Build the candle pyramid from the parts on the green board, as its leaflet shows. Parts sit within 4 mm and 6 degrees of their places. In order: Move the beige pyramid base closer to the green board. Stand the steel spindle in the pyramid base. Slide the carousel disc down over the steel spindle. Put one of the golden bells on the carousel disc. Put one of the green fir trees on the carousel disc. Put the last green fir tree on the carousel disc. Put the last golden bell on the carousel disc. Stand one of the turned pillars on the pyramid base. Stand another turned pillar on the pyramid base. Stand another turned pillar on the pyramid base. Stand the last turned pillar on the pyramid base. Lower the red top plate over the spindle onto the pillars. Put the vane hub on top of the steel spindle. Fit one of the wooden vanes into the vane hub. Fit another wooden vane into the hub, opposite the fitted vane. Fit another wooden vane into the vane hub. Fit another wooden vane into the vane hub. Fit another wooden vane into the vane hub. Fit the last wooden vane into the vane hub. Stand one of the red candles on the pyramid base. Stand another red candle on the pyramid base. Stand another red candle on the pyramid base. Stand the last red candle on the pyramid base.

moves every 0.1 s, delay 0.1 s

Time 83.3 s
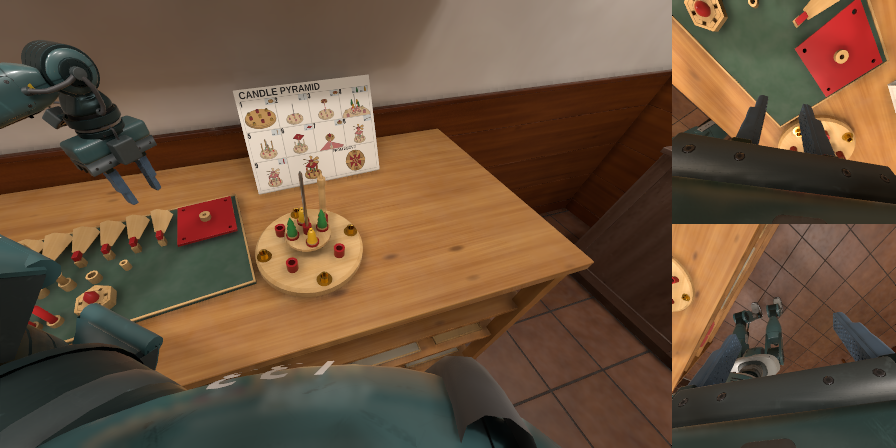C546 R598508287500600499592500462110e602478216 L403584353501600500548499588038e374538284 E523546

L442510482500499501500e494505470
L441511481
L442510481
L443510482
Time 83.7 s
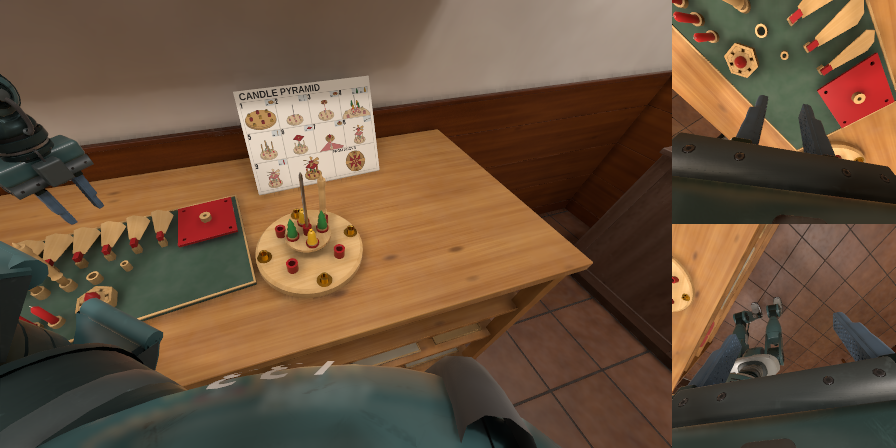C546 R598509287500600499593500462110e603478216 L376589345501600500547499588038e371540270 E523546

L446509483e499502488
L452508485e499503494
L465506489
L478504493
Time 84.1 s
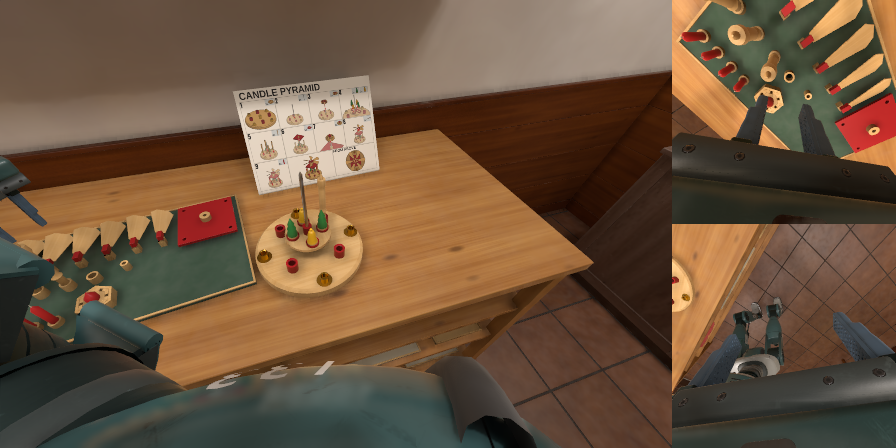C546 R598508287500600499592500462110e603478216 L352592337501600500547499588038e370540264 E523546

L491501497
L498500500
hold
hold
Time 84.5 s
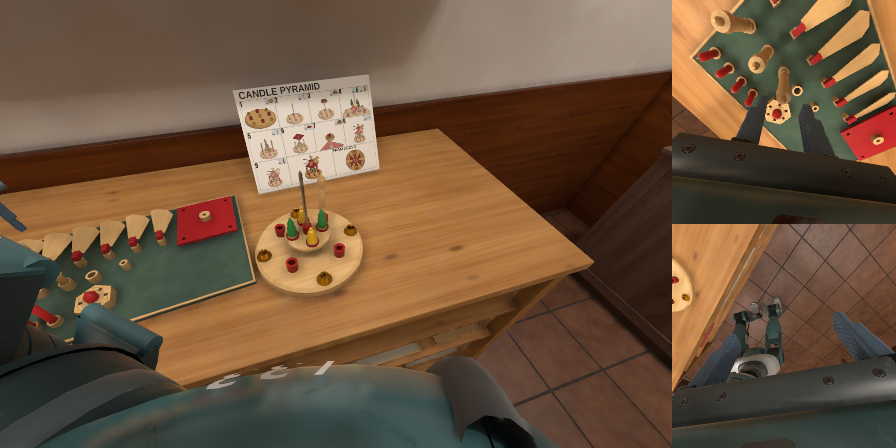C546 R598508287500600499592500462110e602478216 L346593335500600500547500588038e370540263 E523546

hold
L501509500
L501518500
L500524499
L499527499
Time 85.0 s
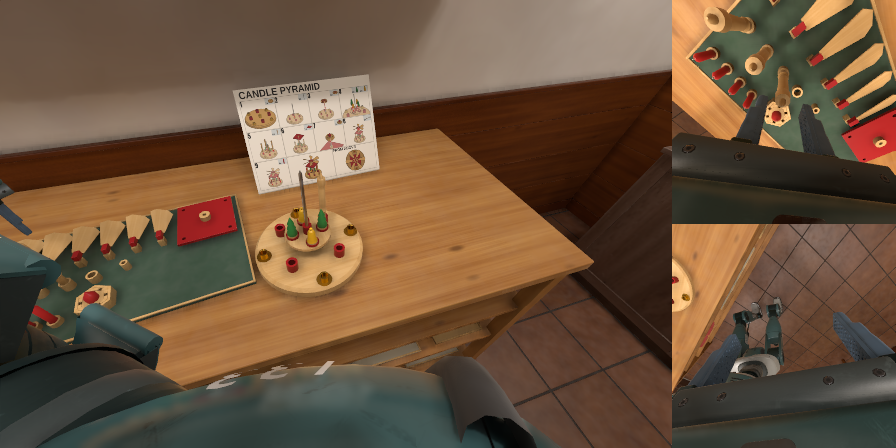C546 R598508287500600499592500462110e602478216 L347597335500600500547500588038e370540263 E523546

L500524500
L500519500e500505504
L500510500
L500503500500500500500
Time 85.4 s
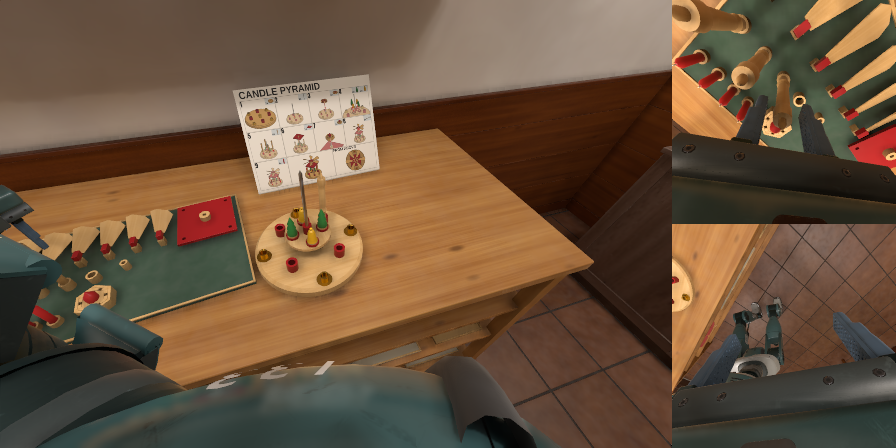C546 R598508287500600499592500462110e602478216 L347607335500600500547500588038e370541264 E523546

hold
L500500500500500500474
hold
hold
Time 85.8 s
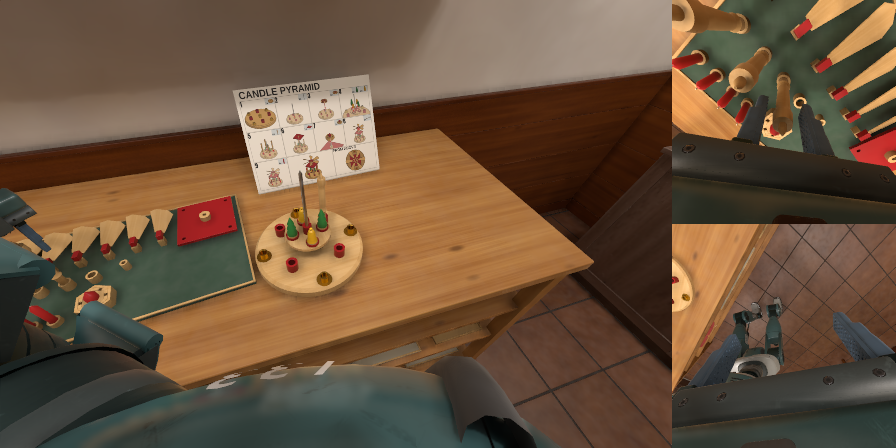C546 R598508287500600499592500462110e602478216 L347608335500600500547500588033e370541265 E523546

hold
hold
hold
L500500500500500500492
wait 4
L500486500
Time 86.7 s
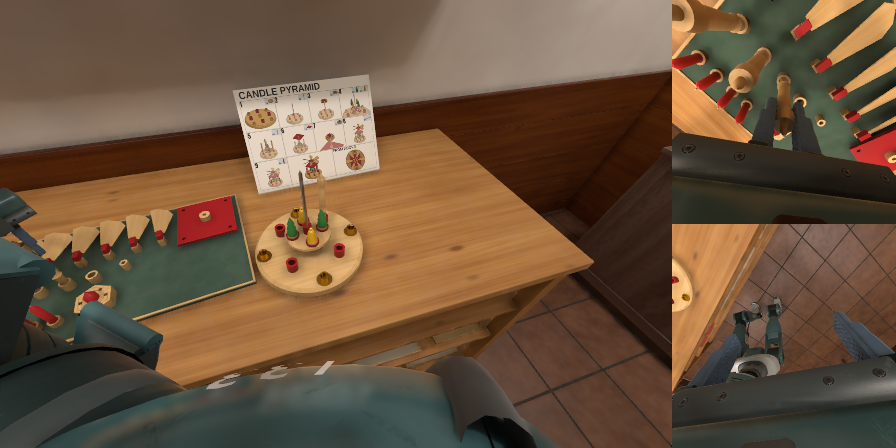C546 R598508287500600499592500462110e602478216 L347608335500600500547500588018e370541265 E523546

L502473501
L515473504
L530479509
L544485514e501501505
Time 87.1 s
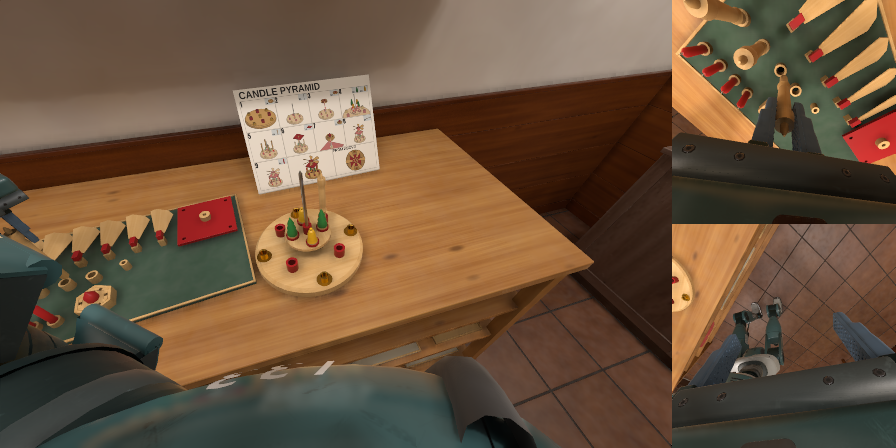C546 R598508287500600499592500462110e602478217 L351599337500600501547500588018e370540264 E523546

L554487517e501503511
L559488518
L560489518
L560489519
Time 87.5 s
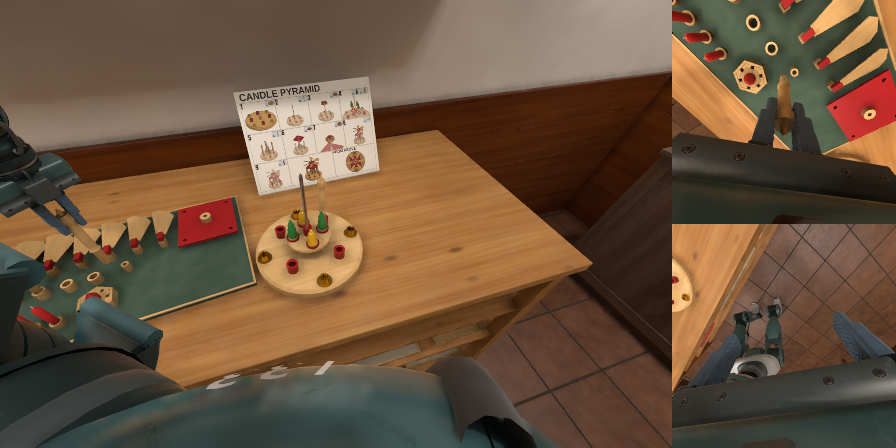C546 R598509287500600499592500462110e603478216 L375594344499600500547500588018e370541267 E523546

L559490518
L559493518
L560495519
L560498519
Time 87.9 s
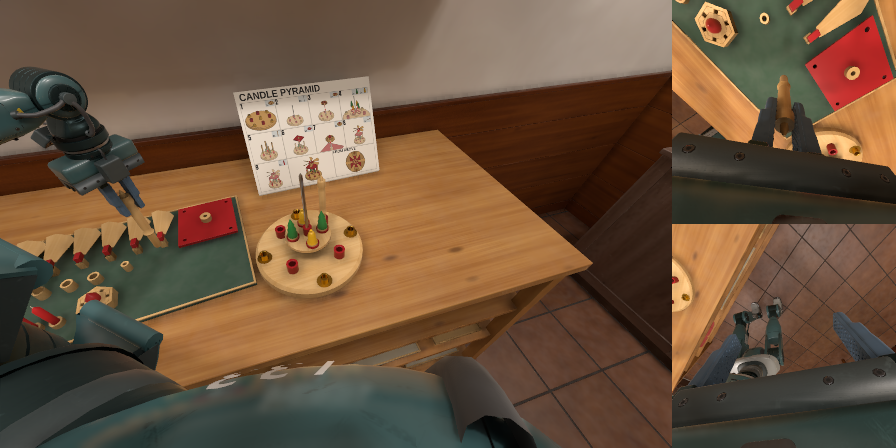C546 R598509287500600499592500462110e603478216 L402590352500600500547500588018e373539280 E523546

L560501518
L559503518500501499500
L560505519
L560507519
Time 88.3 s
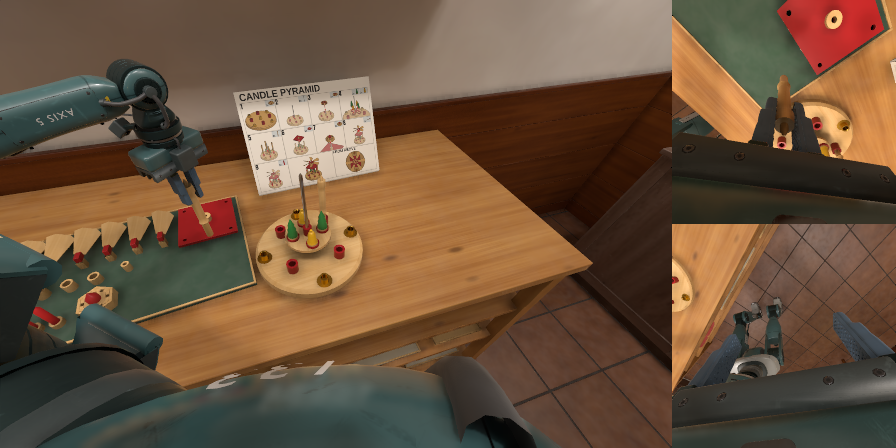C546 R598509287500600499592500462110e603478216 L428591361500600500548500588018e381538299 E523546

L558507518
Re500501500 L556507517e536498537
L551507516e536497532
L538505513
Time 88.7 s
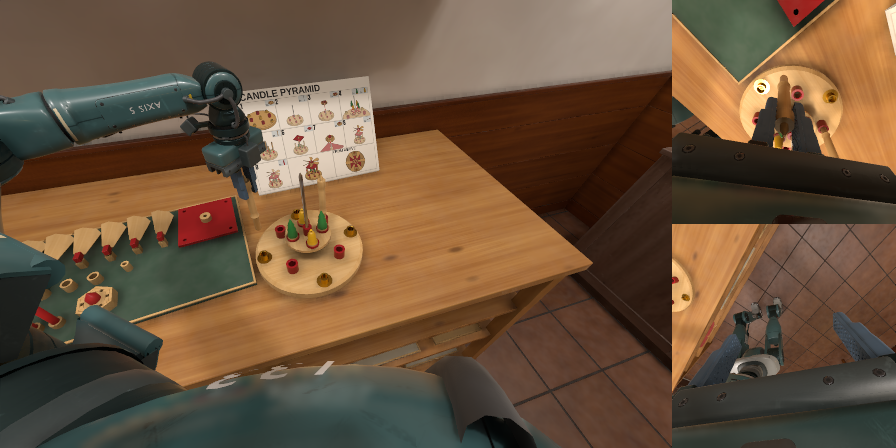C546 R598509287500600499592500462110e603478216 L454594368500600500548500588018e395537317 E523546

L524503508
L511501503
hold
L500500500
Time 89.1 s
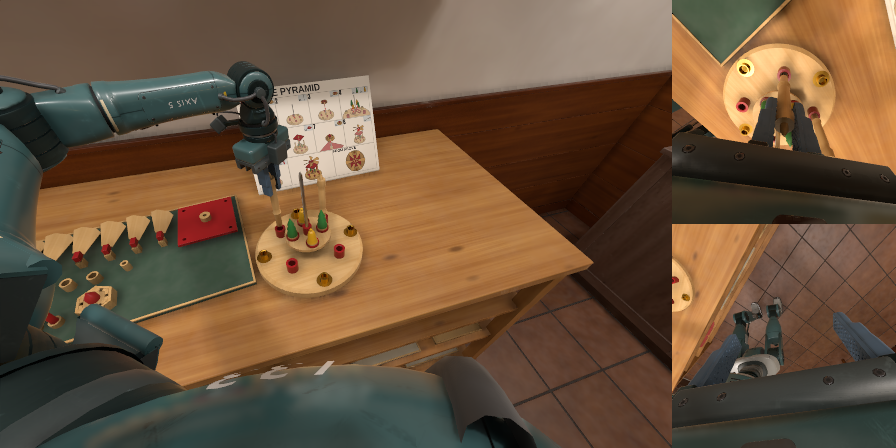C546 R598509287500600499593500462110e603478216 L463595371501600500548500588018e405537324 E523546

hold
hold
L499502500
L499505500
L499506500501500500500
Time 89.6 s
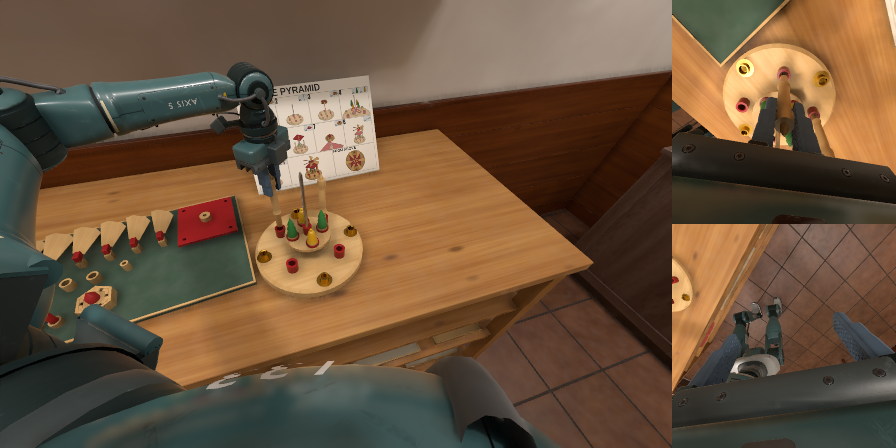C546 R598509287500600499592500462110e603478216 L463595371501600500548500588018e404537324 E523546

L499505500
L500505500
L500506500
L500506500
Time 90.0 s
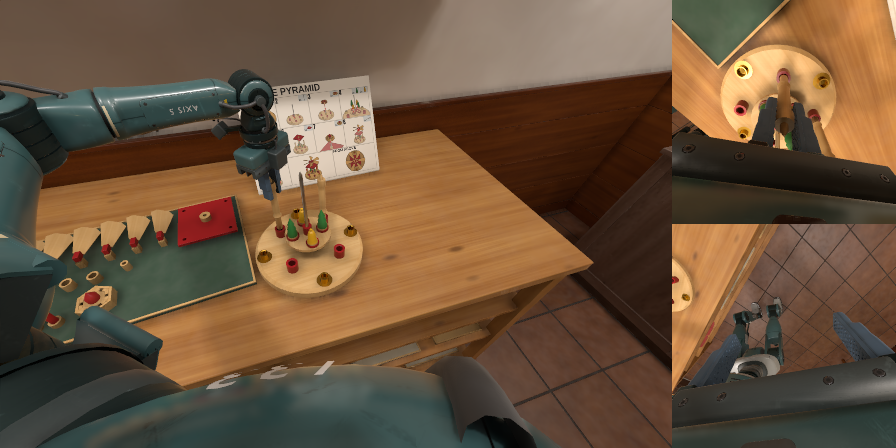C546 R598509287500600499592500462110e603478216 L463598372501600501548499588018e404538324 E523546

L500506500
L500506500
L500506500
L500505500
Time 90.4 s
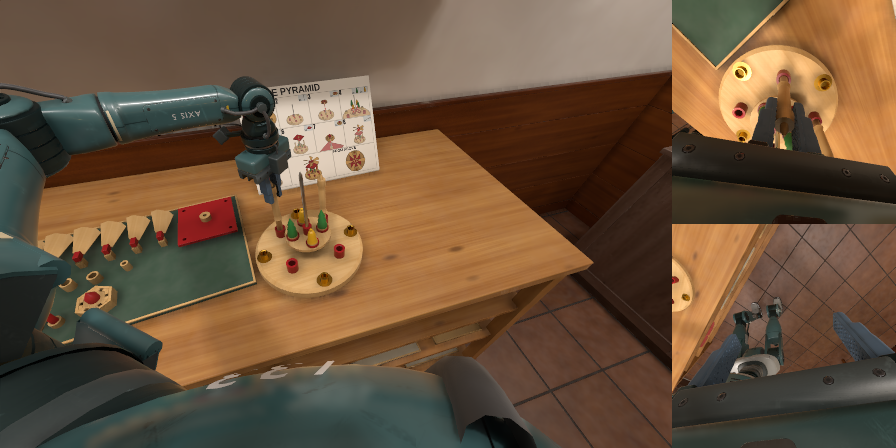C546 R598509287500600499592500462110e603478216 L463600371501600501548499588018e404539324 E523546

L500505500
L500505500
L500506500
L500504500
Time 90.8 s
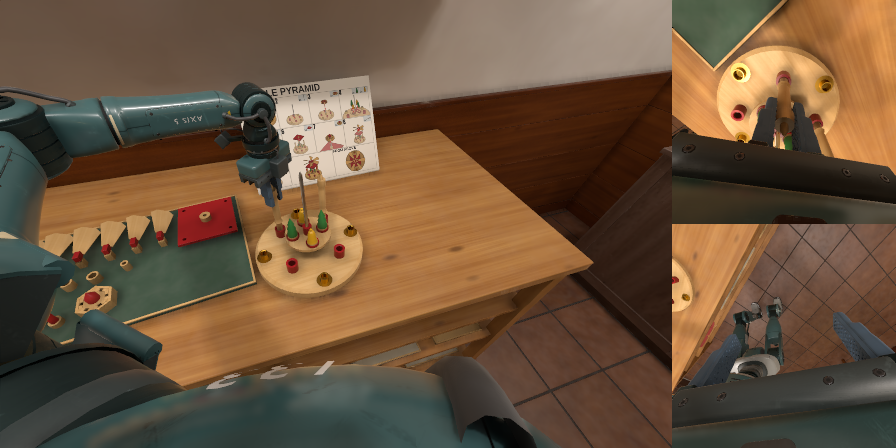C546 R598509287500600499592500462110e603478216 L463603371501600501548499588018e404539324 E523546

L500502500
hold
hold
L500501500500500500516
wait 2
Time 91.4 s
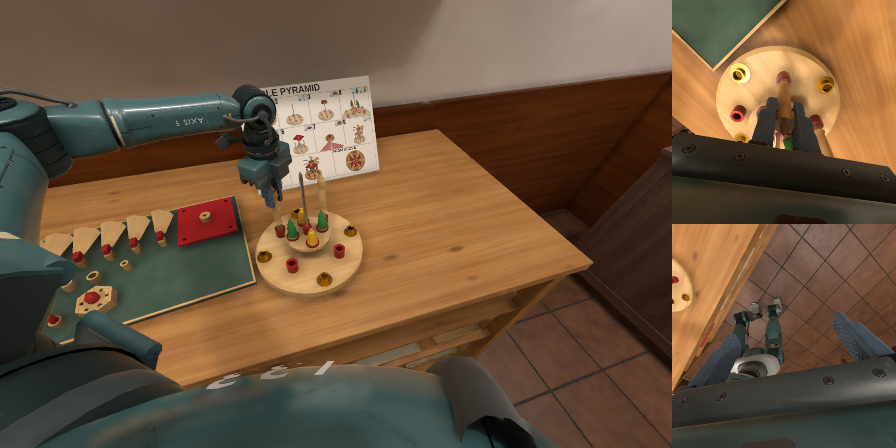C546 R598509287500600499592500462110e603478216 L463603372501600501548499588020e405540324 E523546

hold
L500498500
L500491500
L500482500
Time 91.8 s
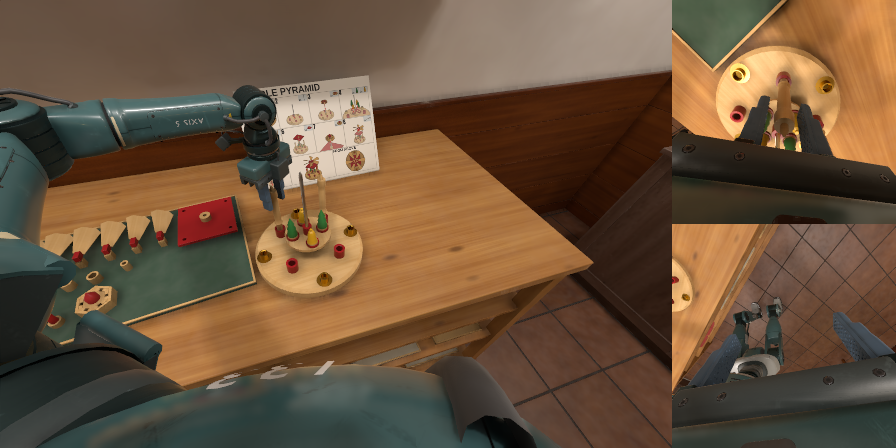C546 R598509287500600499592500462110e603478216 L463603372501600501548499588034e405540324 E523546

L500473500
L496469499
L482474494
L466480489
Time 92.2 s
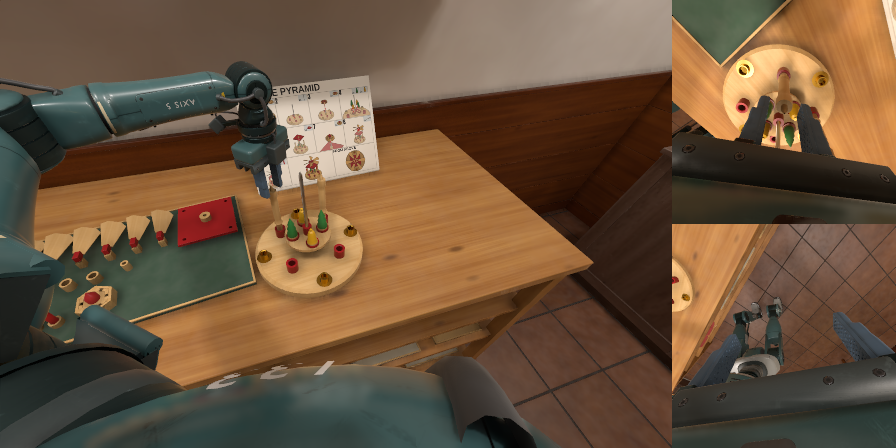C546 R598509287500600499592500462110e603478216 L462593371501600501548499588034e403537323 E523546

L452487485
L444492482499500500504
L441493481
L443493482
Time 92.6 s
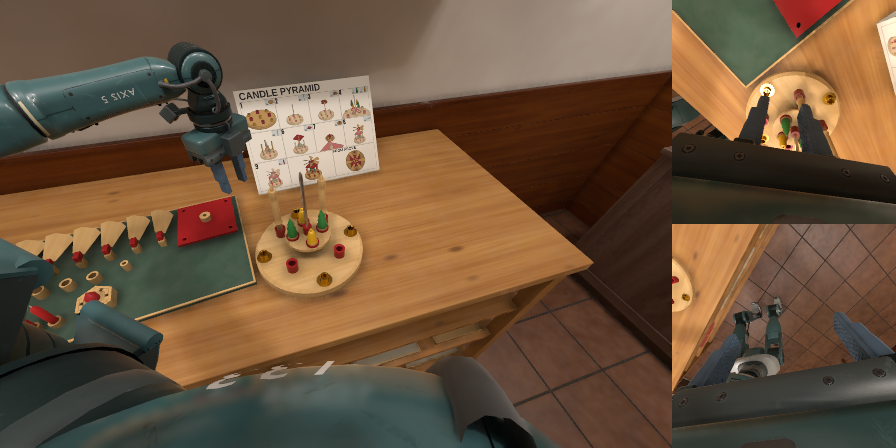C546 R598509287500600499592500462110e603478216 L443586365501600501548499588038e389536311 E523546

L442494481
L442495482
L442496482
L441499481
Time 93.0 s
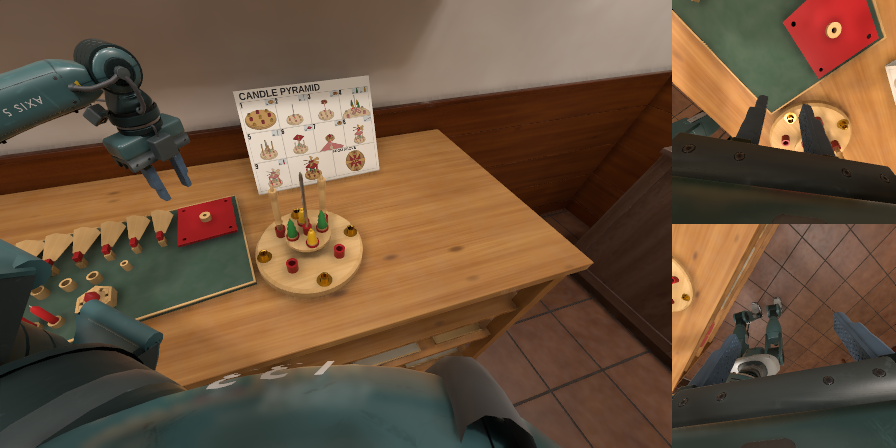C546 R598509287500600499592500462110e603478216 L417584357501600501548499588038e377538292 E523546

L441501481e489507463
L442503482e492509466
L441506482e494508471
L441508482
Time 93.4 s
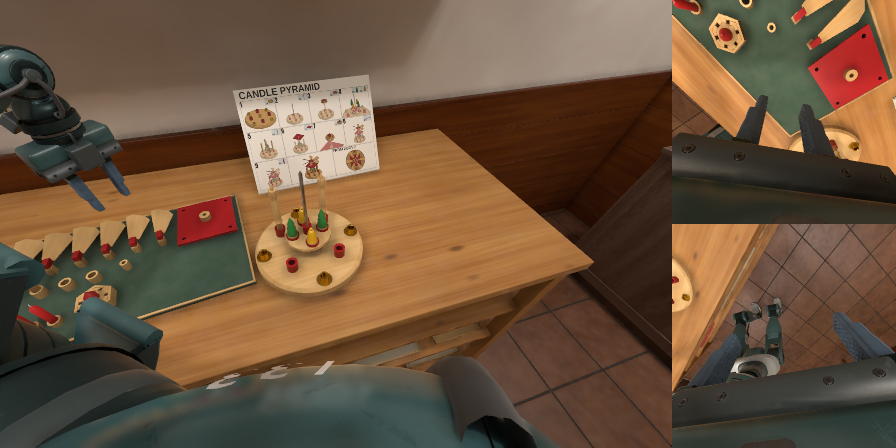C546 R598508287500600499593500462110e603478216 L391583348501600501548499588038e372540276 E523546

L443510482500499501500
L443510482
L442511482
L443511482e499502493
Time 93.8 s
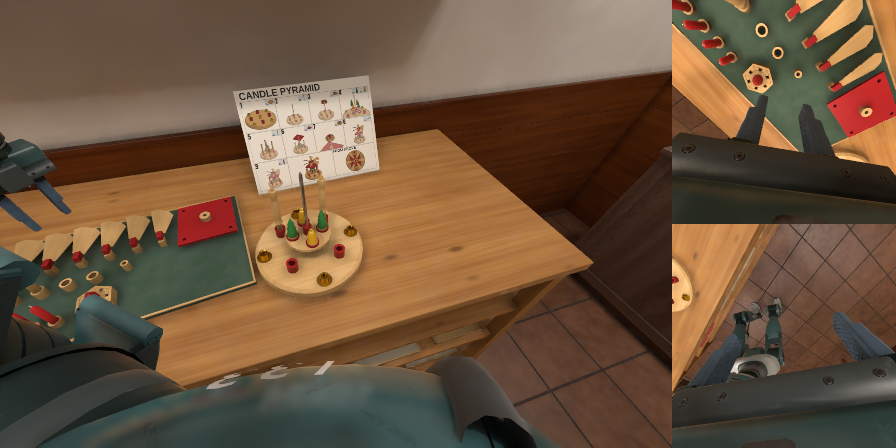C546 R598509287500600499592500462110e603478216 L364588340501600500547499588038e370541265 E523546

L446511483e500503496
L452509485e500502501
L464507489
L477504494
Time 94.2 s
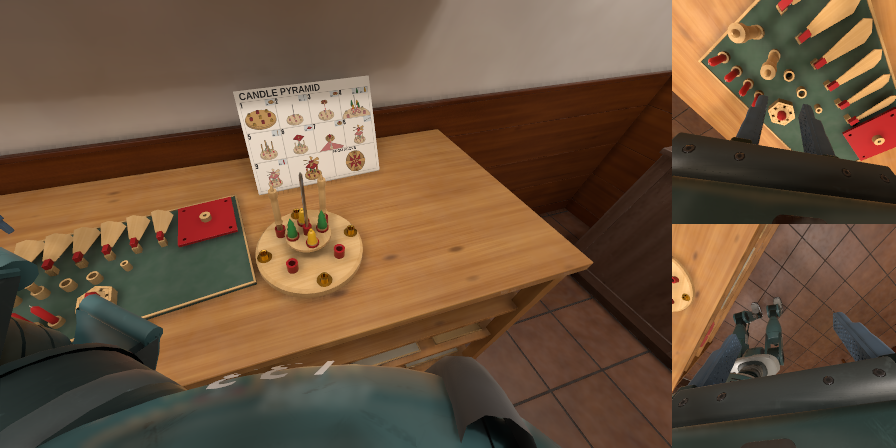C546 R598509287500600499593500462110e603478216 L341593332501600500547499588038e370543263 E523546

L490502498
hold
hold
hold
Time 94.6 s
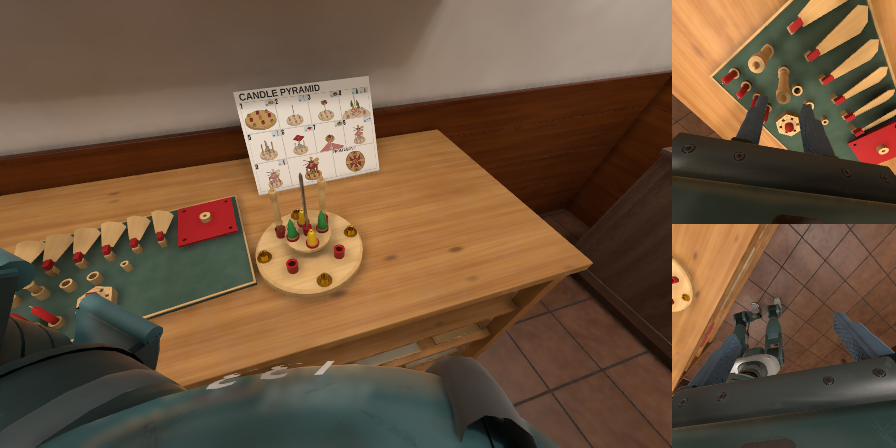C546 R598509287500600499592500462110e603478216 L334594330500600500547500588038e370542264 E523546

L500500500499500500500
hold
L500505500
L500514500
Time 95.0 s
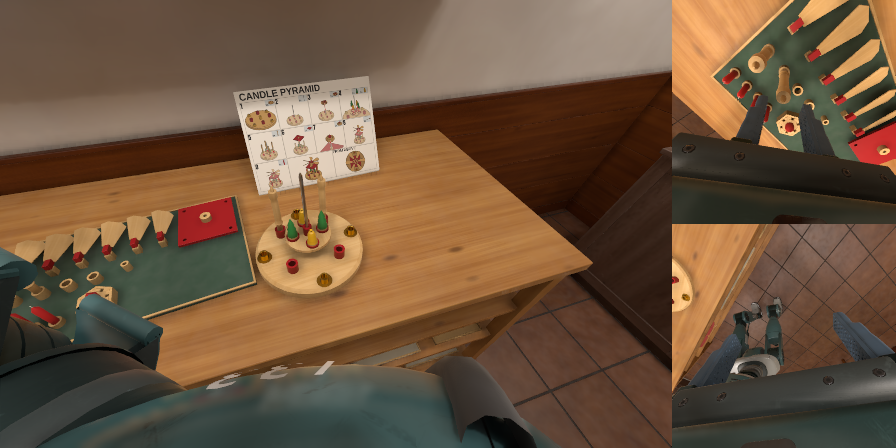C546 R598509287500600499592500462110e603478216 L335594330500600500547500588038e370542264 E523546

L500522500
L500526500
L500525500
L500521500
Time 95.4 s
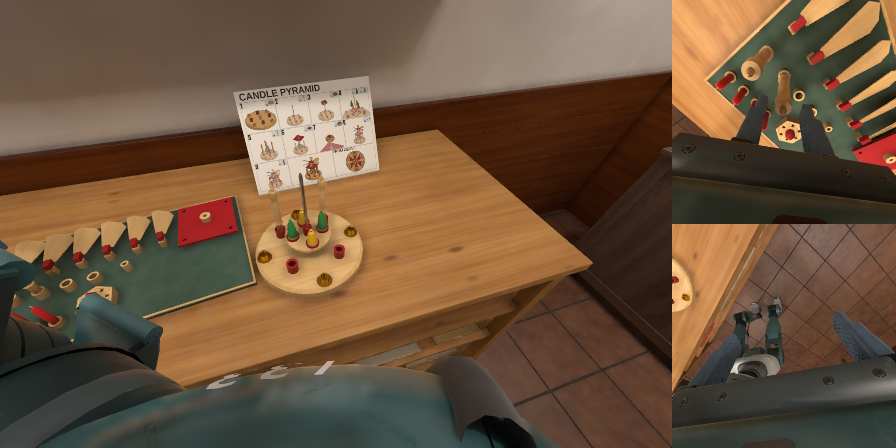C546 R598509287500600499592500462110e603478216 L335603330500600499547501588038e370543265 E523546

L501514500e500504501
Le500505500
hold
L500500499500500500474
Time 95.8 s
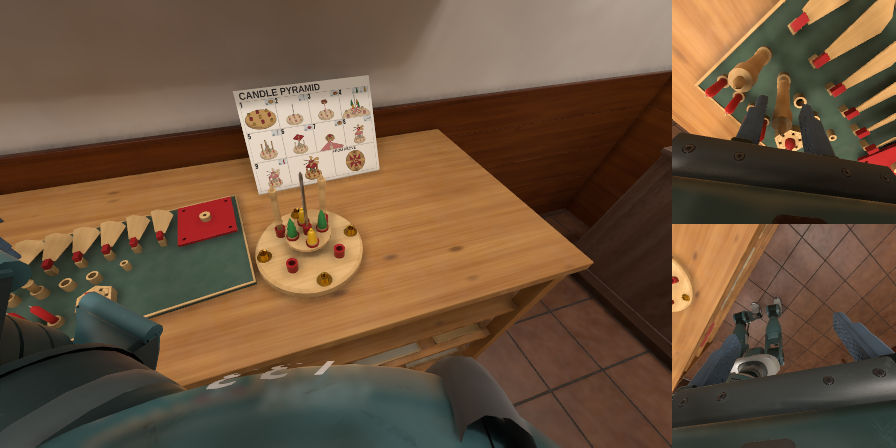C546 R598508287500600499592500462110e603478216 L335609331500600499547500588038e370544265 E523546

hold
L500500500
hold
hold
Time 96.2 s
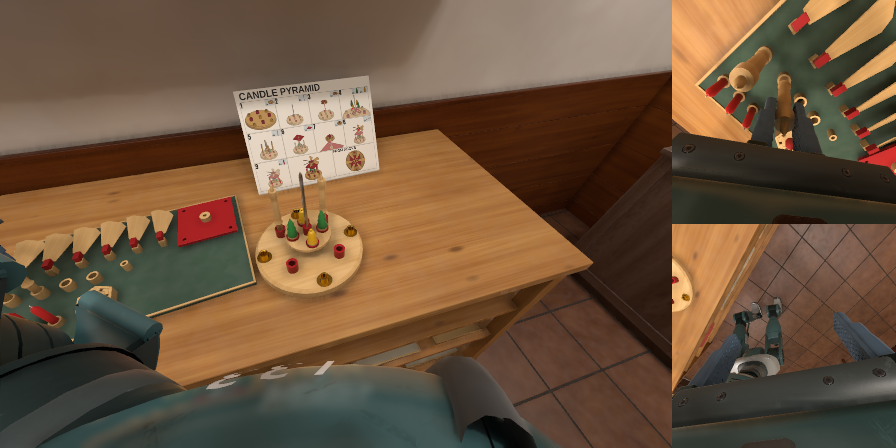C546 R598509287500600499592500462110e603478216 L335609330500600500547500588019e370544265 E523546

hold
L499486500500500500492
L502474500
L516473499500502500500
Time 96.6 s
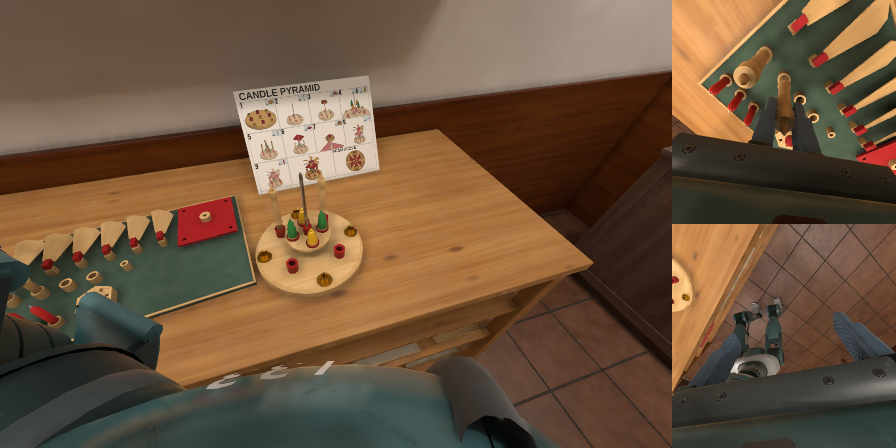C546 R598509287500600499592500462110e603478216 L335605330500600499547500588018e370544265 E523546

L532477498500504500500
L547482498500505500500e500502480
L559484498500507499500e501505481
L564485498500508499500e501503485
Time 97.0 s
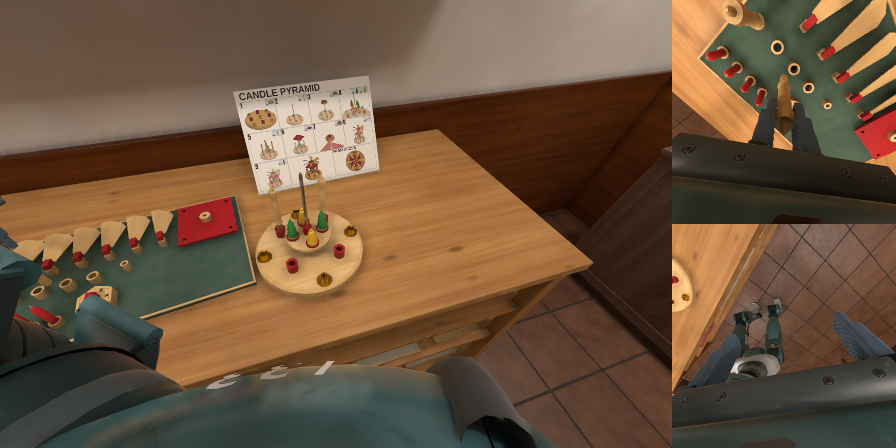C546 R598509287500600499593500462110e603478216 L351595330499600500553500585018e370543258 E523546

L564485497500507499500e500498493
L564485497499507499500e500501500
L565485497499508499500
L565485498500508499500
